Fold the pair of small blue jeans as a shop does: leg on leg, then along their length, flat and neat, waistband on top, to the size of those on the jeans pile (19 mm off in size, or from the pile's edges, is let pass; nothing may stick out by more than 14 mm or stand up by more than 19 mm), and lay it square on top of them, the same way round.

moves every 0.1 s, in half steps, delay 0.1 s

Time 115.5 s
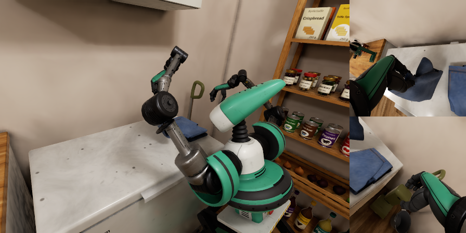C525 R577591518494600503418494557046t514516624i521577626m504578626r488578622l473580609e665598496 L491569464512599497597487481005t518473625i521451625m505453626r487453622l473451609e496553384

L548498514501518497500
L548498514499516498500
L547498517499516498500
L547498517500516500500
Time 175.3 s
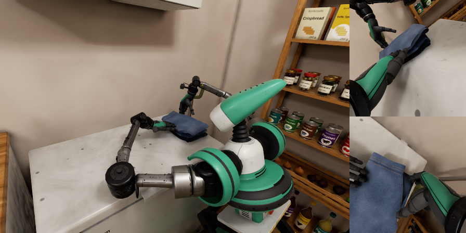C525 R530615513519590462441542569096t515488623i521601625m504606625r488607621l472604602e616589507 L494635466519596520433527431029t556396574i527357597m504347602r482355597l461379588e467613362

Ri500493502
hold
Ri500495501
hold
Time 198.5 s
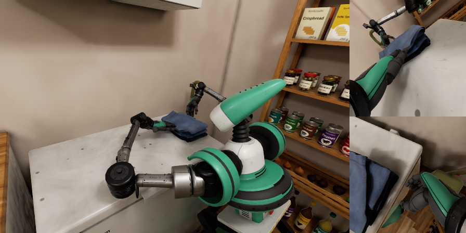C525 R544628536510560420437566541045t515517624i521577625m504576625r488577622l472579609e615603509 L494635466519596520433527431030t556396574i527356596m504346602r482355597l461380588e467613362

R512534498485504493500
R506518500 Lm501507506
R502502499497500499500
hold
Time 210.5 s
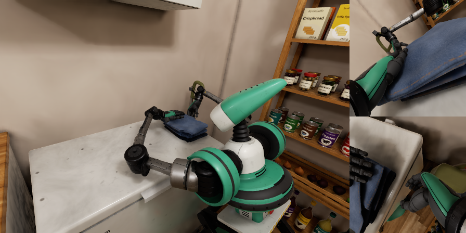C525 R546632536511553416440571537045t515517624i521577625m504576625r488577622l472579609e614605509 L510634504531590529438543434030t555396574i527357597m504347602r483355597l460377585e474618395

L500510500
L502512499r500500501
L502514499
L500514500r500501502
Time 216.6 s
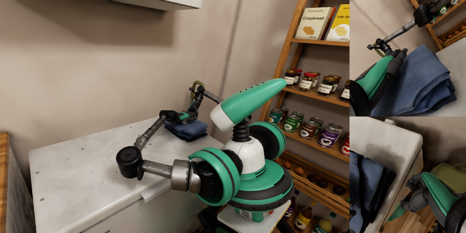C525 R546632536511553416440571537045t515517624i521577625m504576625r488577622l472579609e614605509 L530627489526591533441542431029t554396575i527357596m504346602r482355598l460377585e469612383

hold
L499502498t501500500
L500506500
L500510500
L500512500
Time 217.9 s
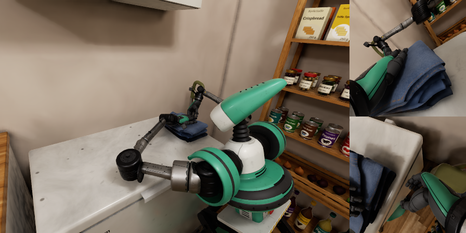C525 R546632536511553416440571537045t515517624i521577625m504576625r488577622l472579609e614605509 L530633489526591533441542431030t556396574i527357596m504346602r482355598l460377585e469615382

L500512500
L499512498
L501512497
L502512499
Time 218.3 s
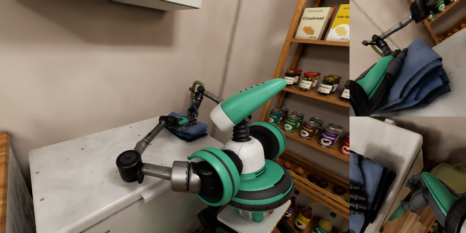C525 R546632536511553416440571537045t515517624i521577625m504576625r488577622l472579609e614605509 L530635489526591533441542431030t555396574i527357596m504346602r482355598l460377585e469616382

L500512500
L500512500
L500514500i500500501
L500516500l500501501
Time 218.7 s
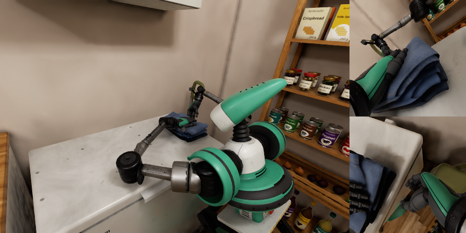C525 R546632536511553416440571537045t515517624i521577625m504576625r488577622l472579609e614605509 L530637489527590533441543431030t555396574i527356596m504346601r482355597l460376584e469617382

L500518500m500501501
L500520500l500502502
L500500500498500501500l500502503
Lm500502502r500502502l500503503
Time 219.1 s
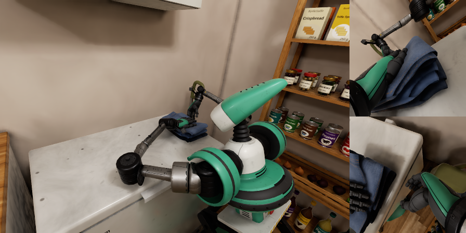C525 R546632536511553416440571537045t515517624i521577625m504576625r488577622l472579609e614605509 L530637489527590534442544432030t555396574i527356596m504346601r482354596l460376583e469618382

L500502500t501501501l500503503
Ll500503503
hold
hold
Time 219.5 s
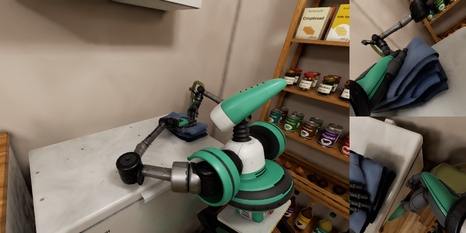C525 R546632536511553416440571537045t515517624i521577625m504576625r488577622l472579609e614605509 L530637489527590534441543432029t555396574i527356597m504347602r482355598l460377585e469618382

hold
Li499501501
L499506498496500501500t501501501
L499512498l500501502
L499516498t500501501m501500500
L499518498t500500501i500501501
L499518498t499500501l500503503
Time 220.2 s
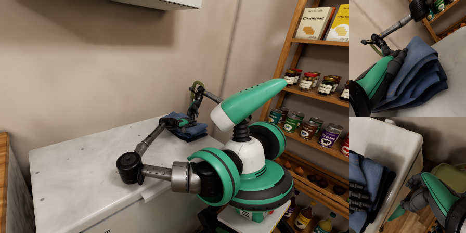C525 R546632536511553416440571537045t515517624i521577625m504576625r488577622l472579609e614605509 L530638489527590534441543431030t554396574i526356597m504347602r482355597l460376584e469618382

L499520498t499500501
L498520501m500501501
L498522501
L497522499m500501502r501502502
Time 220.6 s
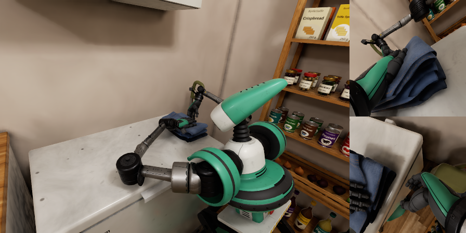C525 R546632536511553416440571537045t515517624i521577625m504576625r488577622l472579609e614605509 L530638489527590534441544432029t554395574i526356596m504346601r482355596l460376584e469618381

L497522499t499501502l501504504
L497524499r501502503
Lt499501502r501502503
Li501502502m501503503l500504505
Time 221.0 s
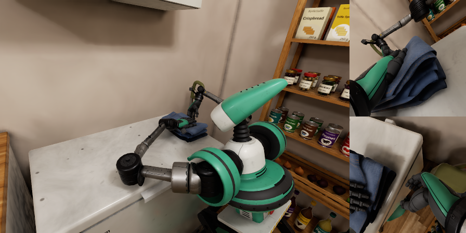C525 R546632536511553416440571537045t515517624i521577625m504576625r488577622l472579609e614605509 L530638489527590534442544432030t554395573i526356596m504345601r482354596l460376584e469619381

Lt498501503r501503503
Lm501503503l500505505
Lr501503503
Lt497501502i501501502l501505505
hold
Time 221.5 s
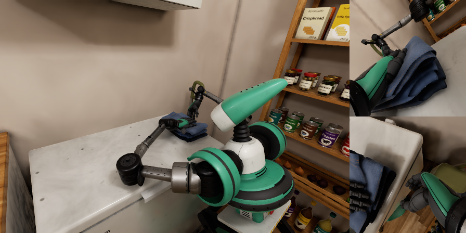C525 R546632536511553416440571537045t515517624i521577625m504576625r488577622l472579609e614605509 L530638489527590534442544432029t554395574i527357596m504346602r482355597l460377584e469619381

Lt498501503i501502503
Lt498501503r501503503l500505506
L497524499495498504500m500502503
Lt498501502
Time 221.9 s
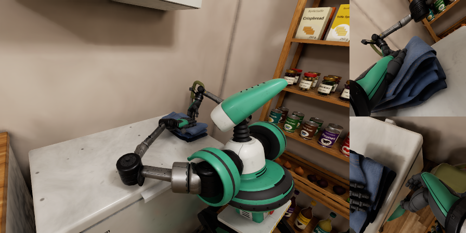C525 R546632536511553416440571537045t515517624i521577625m504576625r488577622l472579609e614605509 L530638489527590535442544432029t552395574i527356597m505346602r482355597l460377585e469619381

L497526499m500503503
L497526499494500502500t499501502i500502502
Lt498501502r500502503
Li500502502
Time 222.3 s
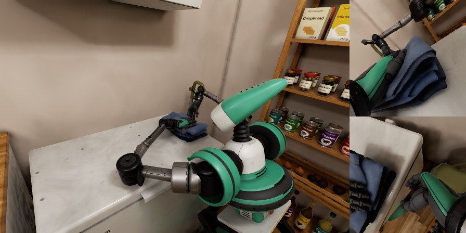C525 R546632536511553416440571537045t515517624i521577625m504576625r488577622l472579609e614605509 L530638489527590535442544432029t552395574i527357597m504347602r483355597l460377585e469619381

hold
Lt500501502i500502502
L498500501498500501500t500501502m500502502
L498498501494500502500l501505506
L497494499493500503500t498500502
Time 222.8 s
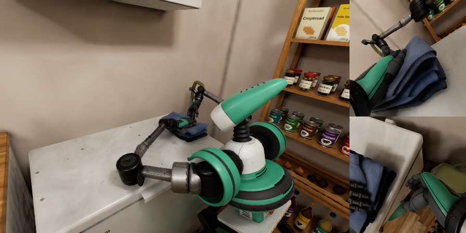C525 R546632536511553416440571537045t515517624i521577625m504576625r488577622l472579609e614605509 L530637489528590535442544432028t552396575i527358598m504348603r482356599l460378587e469618382

L497480497494500500500m500500501r500501501l501503503
L497466499t499500500
L498454501496500500500t502500499i500499499m500499499r500499499l500501501
L496448500494498502500t505500498m500499498r500498498l499499498
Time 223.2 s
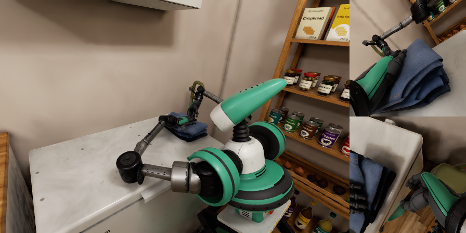C525 R546632536511553416440571537045t515517624i521577625m504576625r488577622l472579609e614605509 L529632489527591532441542431028t550396576i527358599m504348604r483357600l461381590e469615383

L486446497493492505500i500498498r500498498l499497496e499458503
L476446494492488507500i500499499l499496496e497452497
L466446494489482511500
L459450492485480510500t501500500l500499499
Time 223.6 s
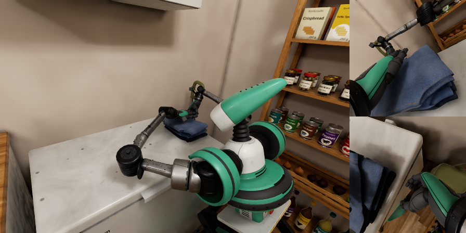C525 R546632536511553416440571537045t515517624i521577625m504576625r488577622l472579609e614605509 L526621488522593528444536425029t555396574i527356597m504347602r482355598l460377585e469606383

L455446493483478511500l500500499
L454450492481478511500t501500500l500499499
L456452491483478511500l500500499
L458454490484480508500t499500500
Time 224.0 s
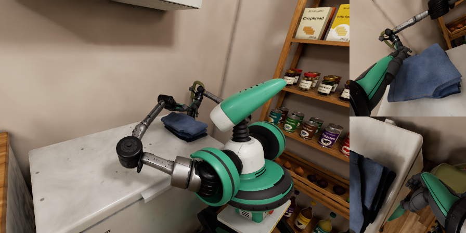C525 R546632536511553416440571537045t515517624i521577625m504576625r488577622l472579609e614605509 L516610486511598519455522413030t557396574i527356597m504347602r482355598l460376584e470597384

L458456490486482507500l500501501
L458460490486482507500e510460503
L460462491486482507500
L462466491485482506500
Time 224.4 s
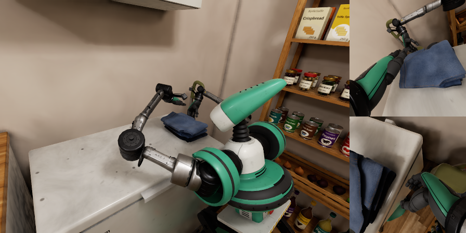C525 R546632536511553416440571537045t515517624i521577625m504576625r488577622l472579609e614605509 L507602483504599509467510406029t555396574i527356597m504347602r482355598l460377585e472589384

L462470491487484505500
L465474492487486505500
L469478492489488504500
L476484494493490503500
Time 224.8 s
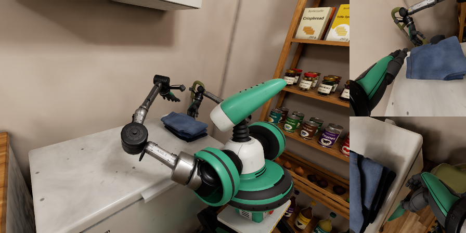C525 R546632536511553416440571537045t515517624i521577625m504576625r488577622l472579609e614605509 L499596481501600500477500403030t555396574i527356597m504347602r482355598l460377585e474584386

L488490496
hold
hold
hold
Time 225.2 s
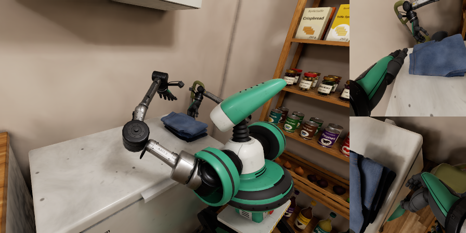C525 R546632536511553416440571537045t515517624i521577625m504576625r488577622l472579609e614605509 L497594480500600498480498402030t555396574i527356597m504347602r482355598l460377585e474584386

hold
hold
L500502500
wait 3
Lt502501500i500501501
Lt516513508i498507508m500504505r500501501
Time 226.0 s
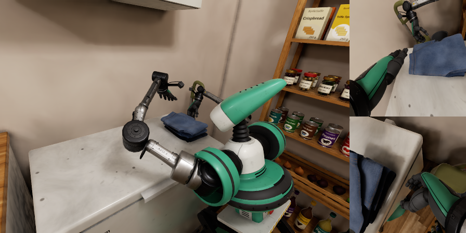C525 R546632536511553416440571537045t515517624i521577625m504576625r488577622l472579609e614605509 L496594480500600498480498402030t556396574i527357597m504347602r482355598l460377585e474584386

Lt523540526i496518517m500517514r501507507l502502503
Lt507570542i495527521m500534520r503517514l505507508
Lt467589543i496527517m499537517r504528519l509513513
Lt444578526i498517510m499524509r504529516l510515513
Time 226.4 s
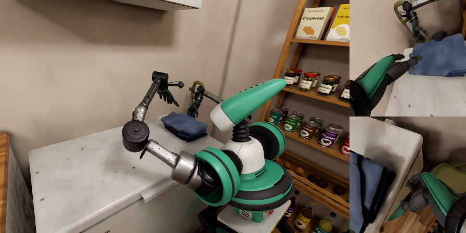C525 R546632536511553416440571537045t515517624i521577625m504576625r488577622l472579609e614605509 L496594480500600498480498402065t568461616i522383619m504378622r485372612l465384593e474584386

Lt450549508i499508504m500515503
Lt474523498i500507503r501511504l503507505
Lt492510497i500505502
Lt495505498l501501501
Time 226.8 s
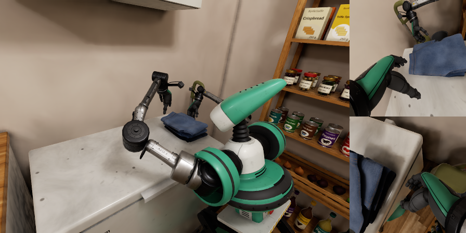C525 R546632536511553416440571537045t515517624i521577625m504576625r488577622l472579609e614605509 L496594480500600498480498402096t519510624i521394624m504393625r487393621l471396602e474584386

hold
Lt496491501i500508501m500504500r500504500l501502501
L497500497500504500500t499485501i500514501m500510500r500509500l501506503
L492500496499508498500t499483502i500515501m500513501r500512500l501508504
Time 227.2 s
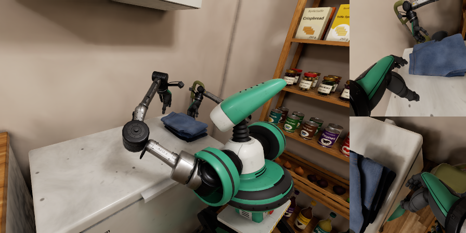C525 R546632536511553416440571537045t515517624i521577625m504576625r488577622l472579609e614605509 L496594480500600498479498402089t515504624i521402625m504398625r488398622l472398604e474584386

L490502495499510498500t500486500i500513500m500513500r500512500l500506503
L488504496502512499500t500487500i500513500m500512500r500512500l500505503
L485506495502514499500t500489500i500512500m500512500r500512500l500507503
L485508495501514497500t500495500i500505500m500512500r500512500l500509503
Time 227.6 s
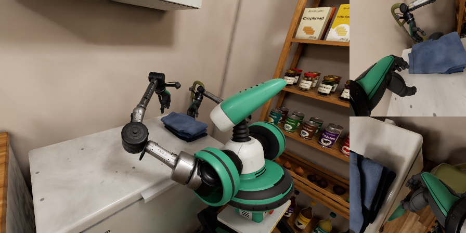C525 R546632536511553416440571537045t515517624i521577625m504576625r488577622l472579609e614605509 L494595480501600498471499404056t515487624i521419625m504414625r488413622l472407608e473586385

L485510495499514498500t500496500i500505500m500510500r500506500l500512502
L486512497499516498500m500505500r500505500l500511500
L487516499501516497500t500499500i500502500m500499500r500504500
L487520499501516497500t500492499i500505499m500501499r500503500e496512495
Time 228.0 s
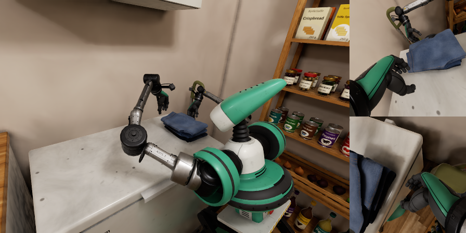C525 R546632536511553416440571537045t515517624i521577625m504576625r488577622l472579609e614605509 L491598479502600498461499408046t515484624i521424625m504422625r488421622l472421609e472589386

L487520499501518497500t500501500i500501500m500501500
L489522500499518498500t500493500i500504500m500504500
L493526503499518498500t500502501i500498501m500501501
L494526507500518500500i500498500
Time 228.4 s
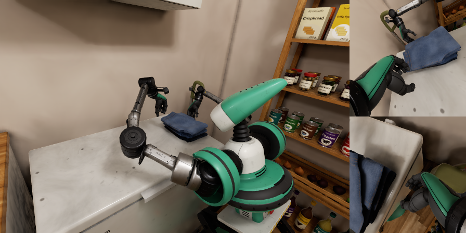C525 R546632536511553416440571537045t515517624i521577625m504576625r488577622l472579609e614605509 L488603479503600498449500414039t515479624i521426625m504424625r488423622l472421609e472592386

L494532507500518500500
L494536507497518499500t500502500
L494542507497518499500
L494542507499516498500
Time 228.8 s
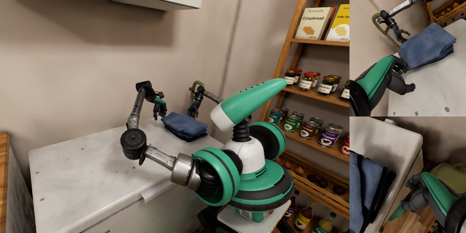C525 R546632536511553416440571537045t515517624i521577625m504576625r488577622l472579609e614605509 L487610480504600496438499421044t515483625i521424625m504424626r488423622l472421609e472596390

L495540504499512498500
L497534503500510500500
L501530504500508500500e499508498
L504528505
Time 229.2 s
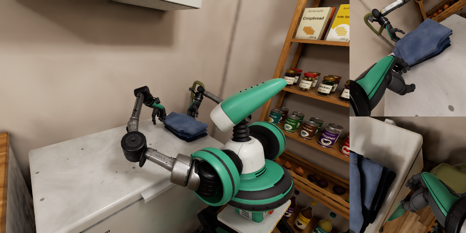C525 R546632536511553416440571537045t515517624i521577625m504576625r488577622l472579609e614605509 L486618481504600496432500426044t515483625i521424625m504424626r488423622l472421609e472599391

L504524505500502500500
L503520503
L503512501500502500500
hold
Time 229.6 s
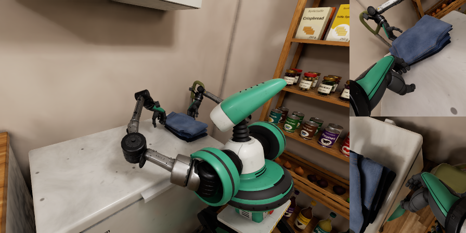C525 R546632536511553416440571537045t515517624i521577625m504576625r488577622l472579609e614605509 L487622482504600496431500427044t515483625i521424625m504424626r488423622l472421609e472601391

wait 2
L503498501
L503500503
L503500503501502502500
L504500505
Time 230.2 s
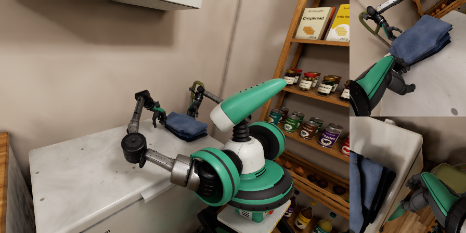C525 R546632536511553416440571537045t515517624i521577625m504576625r488577622l472579609e614605509 L487623483504600496431500428044t515483625i521424625m504424626r488423622l472421609e472601391

L506500504502504499500
L507500506
L507500506500502500500
L507498506500502500500
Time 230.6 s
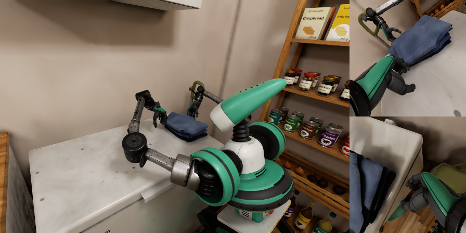C525 R546632536511553416440571537045t515517624i521577625m504576625r488577622l472579609e614605509 L488623484504600496430500429044t515483625i521424625m504424626r488423622l472421609e472601393

L507498506500504500500m499499499
L507500506
L508500505500504500500
L508500505
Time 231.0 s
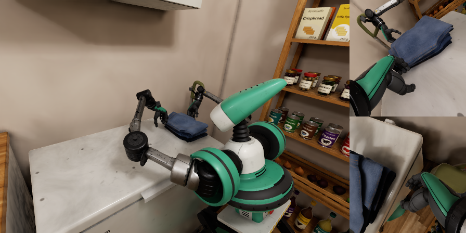C525 R546632536511553416440571537045t515517624i521577625m504576625r488577622l472579609e614605509 L490623485504600496428500430044t515483625i521424625m504424625r488423622l472421609e473601395

L507498506500502500500
L507498506500502500500m500499501
L506498504
L506500504500502500500m501499501
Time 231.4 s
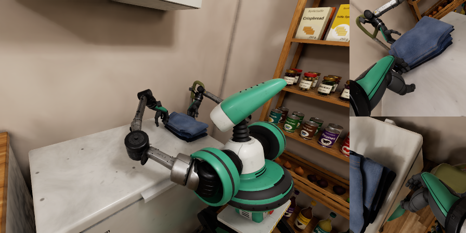C525 R546632536511553416440571537045t515517624i521577625m504576625r488577622l472579609e614605509 L491623487504600496427500432044t515483625i521424625m503424625r488423622l472421609e474601396

hold
hold
L502498499
L499488498m500498500
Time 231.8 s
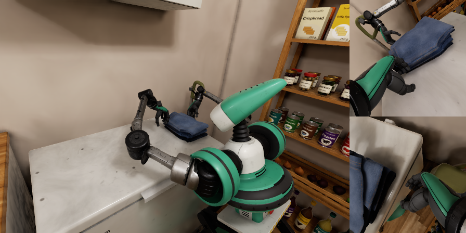C525 R546632536511553416440571537045t515517624i521577625m504576625r488577622l472579609e614605509 L491623487504600496426500432044t515483625i521424625m504424625r488423622l472421609e474601397

L499474496501502502500
L499466496
L499462496
L498462494500494500500m500501500
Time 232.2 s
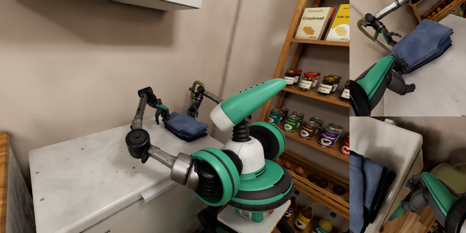C525 R546632536511553416440571537045t515517624i521577625m504576625r488577622l472579609e614605509 L491618487503600497426500433045t515483625i521424625m504422625r488423622l472421609e475598397

L500462494501488502500
L503462490501482504500e495476481
L507462489503476503500e492474473
L507464489503474501500
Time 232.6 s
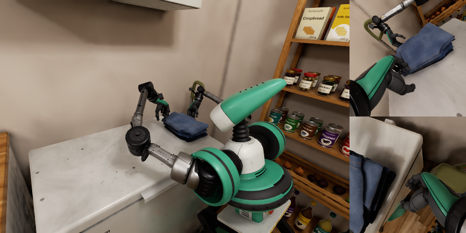C525 R546632536511553416440571537045t515517624i521577625m504576625r488577622l472579609e614605509 L491610485502600498433499426044t515483625i521424625m504423625r488423622l472421609e474594394

L508466488503474501500
L509468490501474502500
L510468492501476502500
L508468493501478502500
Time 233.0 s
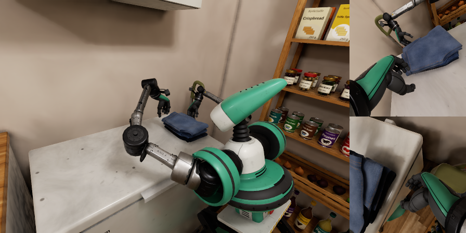C525 R546632536511553416440571537045t515517624i521577625m504576625r488577622l472579609e614605509 L493603483501600499448500415044t515483625i521424625m504424625r488423622l472421609e473590390

L510472492501478502500
L510474492501478502500
L510476492501480502500
L509478495501482502500
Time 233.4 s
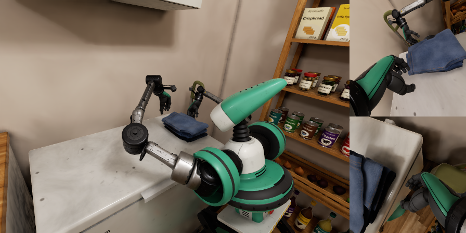C525 R546632536511553416440571537045t515517624i521577625m504576625r488577622l472579609e614605509 L495597482500600500462500407044t515483625i521424625m504424625r488423622l472421609e473587387

L509482495500484500500
L507486497500486500500
L507488497500488500500
L506492498
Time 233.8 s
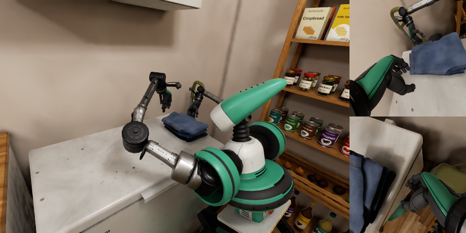C525 R546632536511553416440571537045t515517624i521577625m504576625r488577622l472579609e614605509 L496594481500600500473500404044t515483625i521424625m504424625r488423622l472421609e474584386

hold
hold
hold
L504500509496504500500
L510500520494508500500
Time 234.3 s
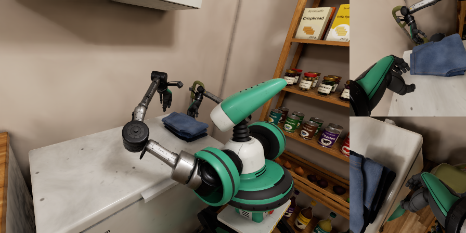C525 R546632536511553416440571537045t515517624i521577625m504576625r488577622l472579609e614605509 L497593481500600500474500403044t515483625i521424625m504424625r488423622l472421609e474584387

L515502529492510501500e520488535
L516504530492512501500
L514506533489514500500
L515510535489516500500
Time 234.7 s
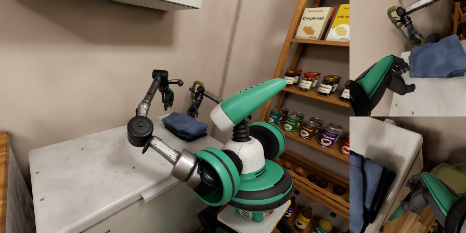C525 R546632536511553416440571537045t515517624i521577625m504576625r488577622l472579609e614605509 L499594487499600494467494406044t515483625i521424625m504424625r488423622l472421609e479582396

L518512536490516502500
L520514535489516504500
L520516535489516504500
L518516536488516502500
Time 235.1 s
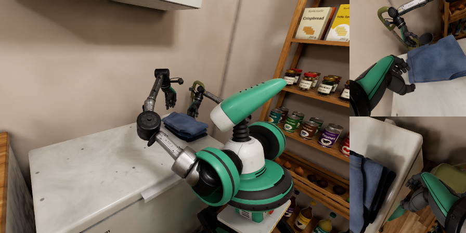C525 R546632536511553416440571537045t515517624i521577625m504576625r488577622l472579609e614605509 L503597494497599485456485411044t515483625i521424625m504424625r488423622l472421609e487581408

L516518532489516504500
L518518530491514504500
L519522527491514505500
L515524524491514505500
